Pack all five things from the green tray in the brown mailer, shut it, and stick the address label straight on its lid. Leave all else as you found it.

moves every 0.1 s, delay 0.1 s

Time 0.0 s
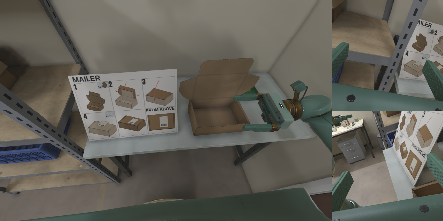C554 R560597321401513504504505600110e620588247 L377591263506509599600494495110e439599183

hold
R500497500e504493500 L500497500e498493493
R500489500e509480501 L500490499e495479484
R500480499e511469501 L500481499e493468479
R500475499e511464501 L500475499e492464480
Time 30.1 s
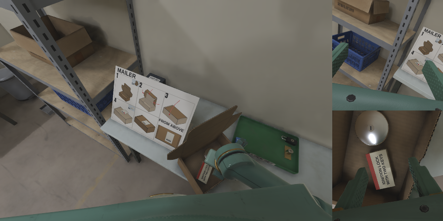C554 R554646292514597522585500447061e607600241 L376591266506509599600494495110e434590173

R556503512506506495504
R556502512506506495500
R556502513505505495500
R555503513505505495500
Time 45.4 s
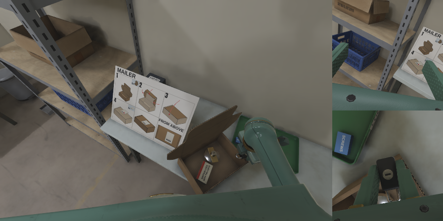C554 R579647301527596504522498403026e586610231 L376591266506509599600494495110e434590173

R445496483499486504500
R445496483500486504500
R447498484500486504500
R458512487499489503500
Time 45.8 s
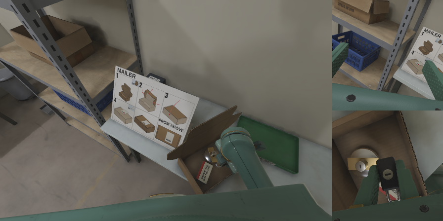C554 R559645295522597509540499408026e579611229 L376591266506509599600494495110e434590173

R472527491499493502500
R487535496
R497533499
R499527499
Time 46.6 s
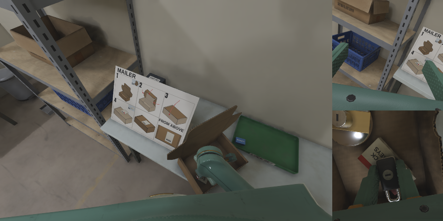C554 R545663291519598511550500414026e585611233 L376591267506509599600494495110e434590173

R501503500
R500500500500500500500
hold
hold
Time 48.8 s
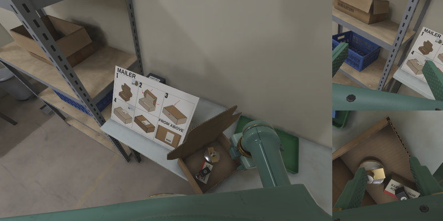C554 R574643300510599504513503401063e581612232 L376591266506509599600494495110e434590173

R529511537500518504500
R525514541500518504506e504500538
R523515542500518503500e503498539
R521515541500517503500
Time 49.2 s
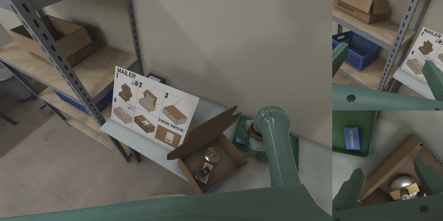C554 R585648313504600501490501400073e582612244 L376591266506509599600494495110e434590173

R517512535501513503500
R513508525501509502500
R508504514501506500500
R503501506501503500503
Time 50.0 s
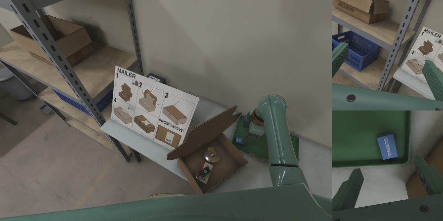C554 R593654329499600500468500405076e585609258 L376591266506509599600494495110e434590173

R502507499500500499492
R504514498
R506521497500500500492
R506525497500500500500
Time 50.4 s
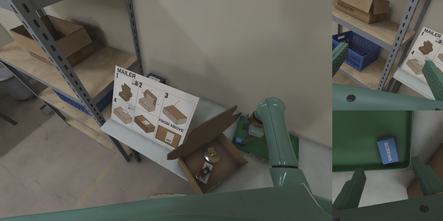C554 R594659328500600500468500405060e586609257 L376591266506509599600494495110e434590173

R504525498500500500492
R502522499
R501518500500500500494
R500515500
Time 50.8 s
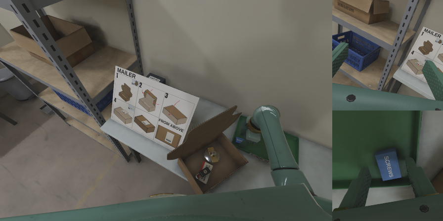C554 R596669328500600499468499405046e588609257 L376591266506509599600494495110e434590173

R500508500
hold
hold
R500500500500500500492
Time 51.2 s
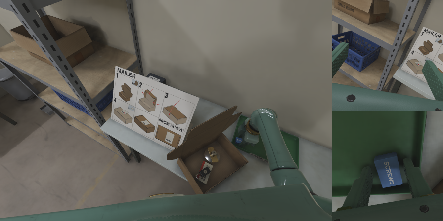C554 R596671328500600500468500405046e588609257 L376591266506509599600494495110e434590173

hold
R500500500500500500492
hold
R500499500500500500492
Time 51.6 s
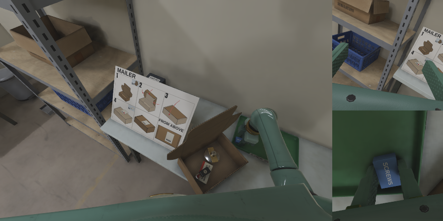C554 R596672328500600500468500405030e588609257 L376591266506509599600494495110e434590173

hold
R500500500500500500492
R500500500
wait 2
R500490500
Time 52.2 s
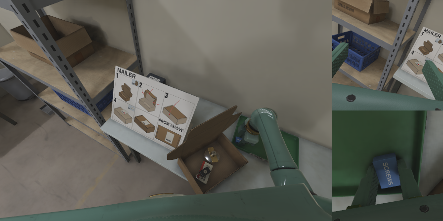C554 R596672328500600500468500405029e588609257 L376591266506509599600494495110e434590173

R499479499501499500500
R496467496501496500500
R492461492500493500500e495503493
R488465487499488500500e493504492
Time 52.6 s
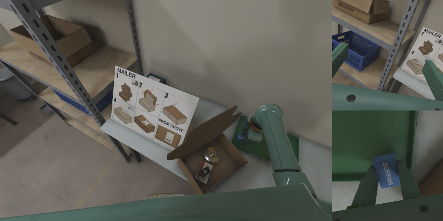C554 R594661327500600501472501404029e588609255 L376591266506509599600494495110e434590173

R486473484499484500500
R484480483499482500500
R484485483499482500500
R484489482499482500500
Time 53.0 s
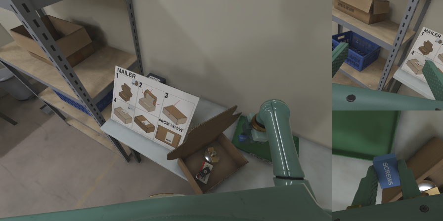C554 R588650320500600501494501400029e586610250 L376591266506509599600494495110e434590173

R483491481500481500500
R482494481500481500500e499501484
R482496480499482500500e498501484
R482498480499482500500e500500484
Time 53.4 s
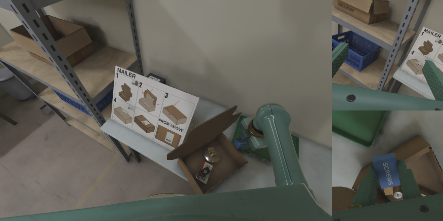C554 R581646313501600501521501402029e587610244 L376591266506509599600494495110e434590173

R482501481500482500500e502499483
R483510482500483500500e501498482
R485520483499485500500
R491531489499491500500
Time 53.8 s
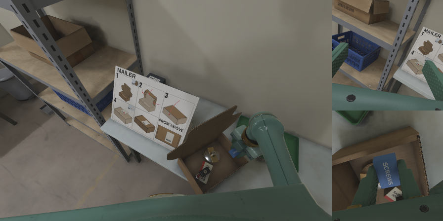C554 R574649305501600501545500411029e587610236 L376591266506509599600494495110e434590173

R497538496
R499539500501499501500
R500536501
R501528500
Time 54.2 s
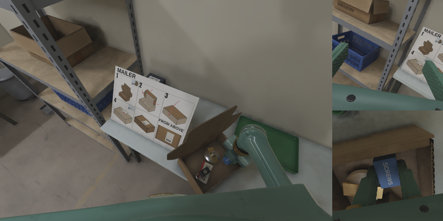C554 R572667303500600500551500414029e589609233 L376591266506509599600494495110e434590173

R501519500
R501510500
hold
hold
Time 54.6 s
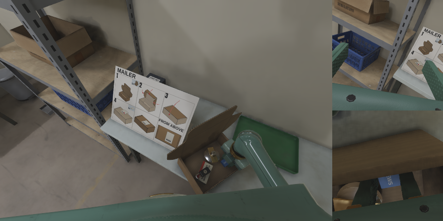C554 R572672303500600500551500414029e589609233 L376591267506509599600494495110e434590173

R500501501500501500513
hold
hold
hold
R500498500
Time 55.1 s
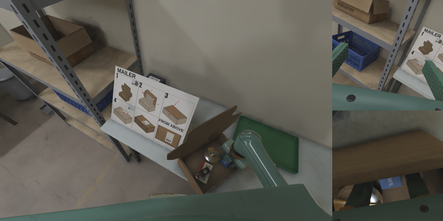C554 R572672303500600500550500414042e589609233 L376591266506509599600494495110e434590173

R500489500e497501498
R500479500e496502499
R500465500e497501500
R501456500500499499500e497501502
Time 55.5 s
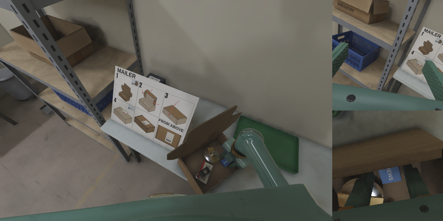C554 R572666303500600500550500413042e588609232 L376591266506509599600494495110e434590173

R501456501502495499500e501500503
R502464503504490498503e506498502
R503478504506486498500e512495499
R503491504507484498500e515493495
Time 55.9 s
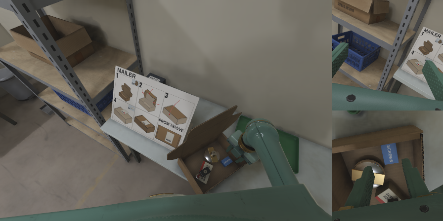C554 R573650304501600504556503417045e589609233 L376591266506509599600494495110e434590173

R503498504507483498500
R503499505508483498500
R503499504508483498500
R503499504508483498504
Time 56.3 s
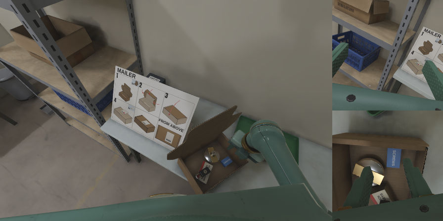C554 R574648305502599515575508434045e596606230 L376591266506509599600494495110e434590173

R503499504508483498500
R502499504508483498500
R502499505508483498500
R502499504508484498503
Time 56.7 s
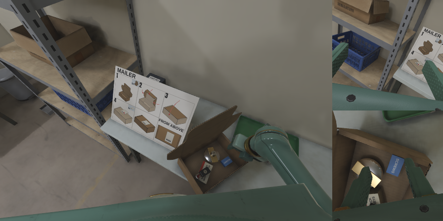C554 R575648308500596528591512459049e605600226 L376591266506509599600494495110e434590173

R502498504509484498500e514488491
R502498504509483498500e513487491
R502499504508483498500e514486493
R503499504508484498503
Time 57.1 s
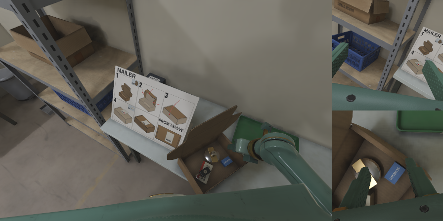C554 R576647309495593537597513481052e610596224 L376591266506509599600494495110e434590173

R502499504508484498500
R502499503508483498500
R501499503508483499500
R501498504508484499503e515484499
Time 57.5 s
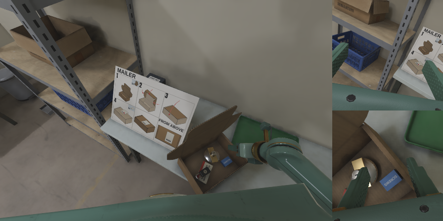C554 R577647311486588546599510511055e618587222 L376591266506509599600494495110e434590173

R502498504508484498500e514485501
R502498503508484498500
R501499503508484498500e519477510
R501499502507485498500e521474515
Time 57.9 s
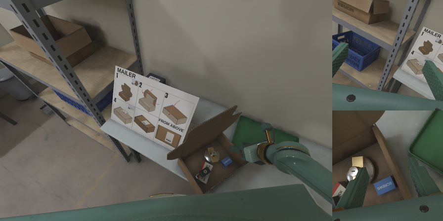C554 R577646312477582552594505535058e625579224 L376591266506509599600494495110e434589173

R501499502506488499500
R501499501504492499503e512484512
hold
R500500500500498500500
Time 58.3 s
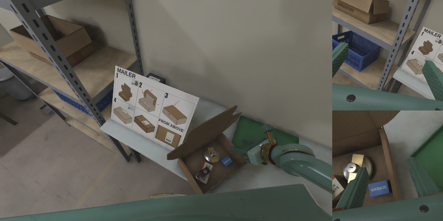C554 R578646313470579554587499549061e631572229 L376591266506509599600494495110e434590173

hold
R500500500500500500500
R500499500
hold
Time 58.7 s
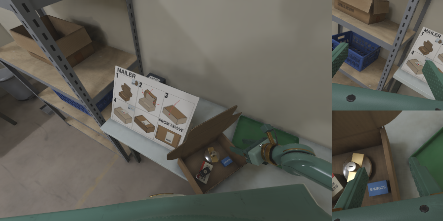C554 R578646313469579553586500550061e631572230 L376591266506509599600494495110e434590173

hold
hold
R499508501500500500493e499503504
R499517502500500500487e498505508
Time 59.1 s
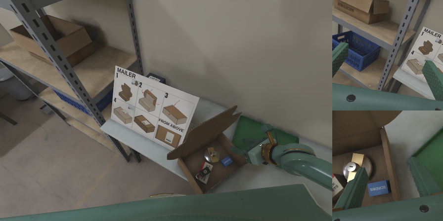C554 R577646313470579553587500550058e631572230 L376591266506509599600494495110e434590173

R499524503e498507512
R499527502e497508513
R500524501e497508512
R500518501e498505509
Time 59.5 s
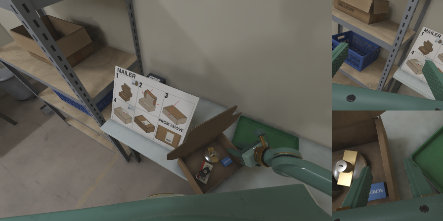C554 R577657314469579553586500550048e630575234 L376591266506509599600494495110e434590173

R500510500e499503505
R500503500500500500497e499501502
R500500500500500500497
R500499500500500500460
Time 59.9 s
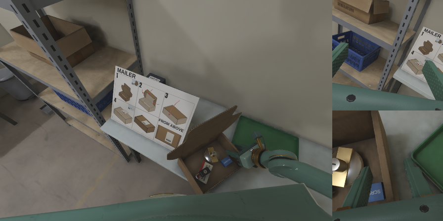C554 R577660314469579553586500550045e629577237 L376591266506509599600494495110e434590173

R500500500500500500460
R500500500500500500484
hold
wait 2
R502500495500503501500
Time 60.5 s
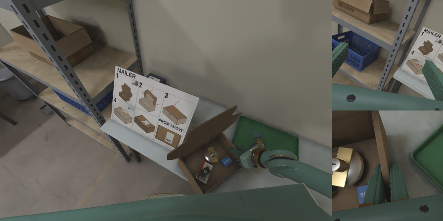C554 R577660314469579553586500550009e629577237 L376591266506509599600494495110e434590173

R505499489500507501500
R506499484500510501500
R507499482500511501500
R508498481500511501500
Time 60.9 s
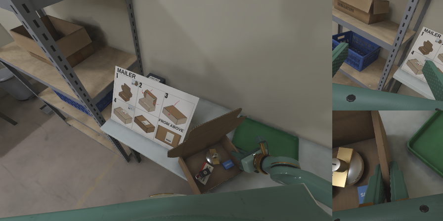C554 R579660309475579556591500541009e627578230 L376591266506509599600494495110e434590173

R509498481500512501500e486505465
R509499480500512501500e483505464
R509499480500512501500e481504466
R510499480500512501500
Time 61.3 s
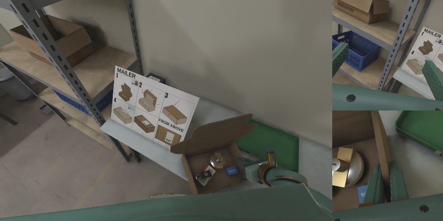C554 R583660301485579560597500524009e621580215 L376591266506509599600494495110e434590173

R510499481500513501500
R510499481500513501500
R510499480500514501500
R510500480500515501500
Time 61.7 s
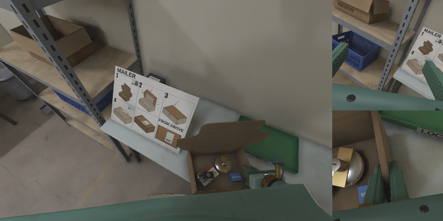C554 R589660292499579562600500502009e609581198 L376591266506509599600494495110e434590173

R509500480500515501500
R509499480500516501500
R509499480500517500500
R507499482500518500500e458505480
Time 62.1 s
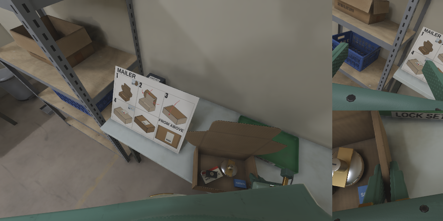C554 R592660284511579561598500481009e599582190 L376591266506509599600494495110e434590173

R505500484500517501500e457506484
R502500487500517501500
R500499489500516501500
R498499492500512501500
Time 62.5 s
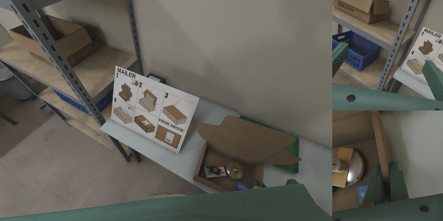C554 R594660278527579556590500457009e581584183 L376591266506509599600494495110e434590173

R498499495500508501500
R499500498500504501500
hold
hold
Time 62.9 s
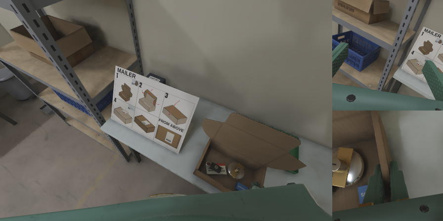C554 R594660276532579553586500448009e571586182 L376591266506509599600494495110e434590173

R500500500500501501525
hold
hold
hold
R501496501
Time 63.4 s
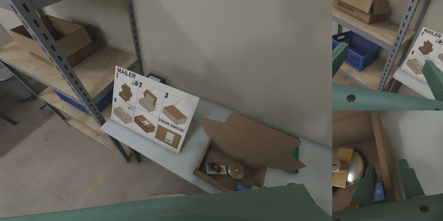C554 R594660276532579552585501447034e571586182 L376591266506509599600494495110e434590173

R503490504500499500500
R506483508
R509478511
R509477511
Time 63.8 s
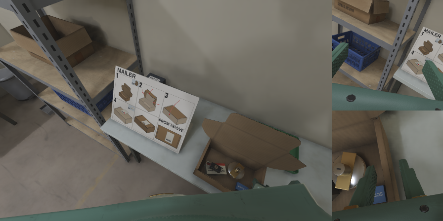C554 R596655278531579553586501448034e576585182 L376591266506509599600494495110e434590173

R507482509
R504488505
hold
hold
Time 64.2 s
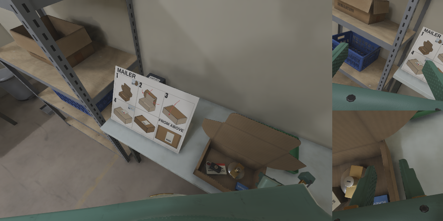C554 R598648281531579553585501448034e579585183 L376591266506509599600494495110e434590173

R501500500
hold
B499500497
B496501489
B492502477
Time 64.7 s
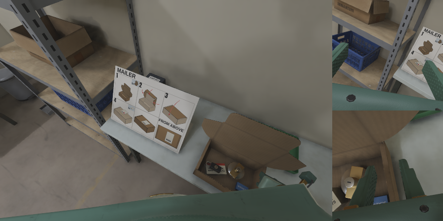C554 R598648281531579553585501448034e579585182 L376591266506509599600494495110e433590173

B487503464
B483504453
B480505444
B477506435
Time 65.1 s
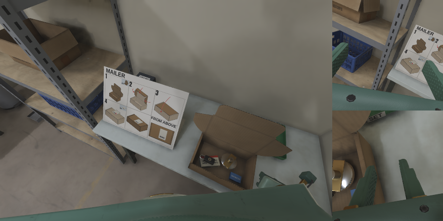C554 R598648281531579553585501448034e578585180 L376591266506509599600494495110e432590173

B475507428
R499499500 B474507424
B473508421
B472508421
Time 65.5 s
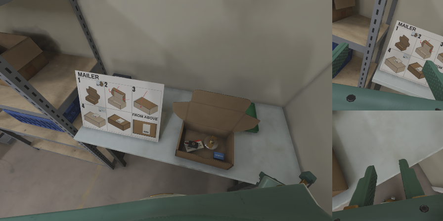C554 R598648281531579553585501448034e577585179 L376591267506509599600494495110e432590173

B473508423
B474507427
B476506433
B479505441
